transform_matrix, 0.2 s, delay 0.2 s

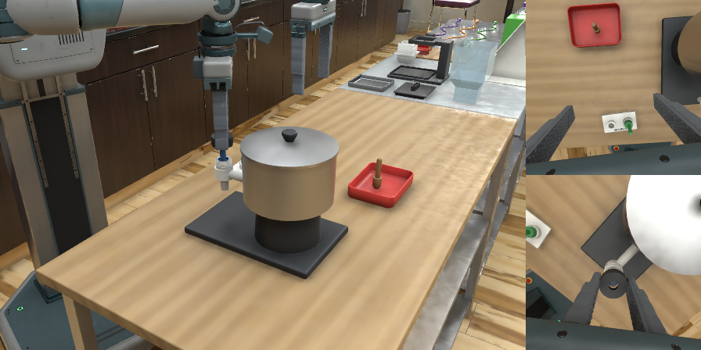R 607 144 185, 0 0 -100, 80 -60 0, 41. L 586 400 247, 0 0 -100, 39 -92 0, 128. Base. Camera 1357 -352 568, -69 55 -46, 63 78 -1
right matrix: 0.600 0.800 -0.002 0.607 0.800 -0.600 -0.002 0.144 -0.003 0.000 -1.000 0.185; gripper: 0.041
left matrix: 0.922 0.387 0.001 0.586 0.387 -0.922 -0.001 0.400 0.000 0.001 -1.000 0.247; gripper: 0.128
base: 0.000 0.000 0.000

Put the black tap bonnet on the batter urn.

right matrix: 0.599 0.800 -0.001 0.607 0.800 -0.599 -0.002 0.144 -0.002 0.001 -1.000 0.153; gripper: 0.031
left matrix: 0.922 0.387 0.001 0.586 0.387 -0.922 -0.002 0.400 0.001 0.002 -1.000 0.247
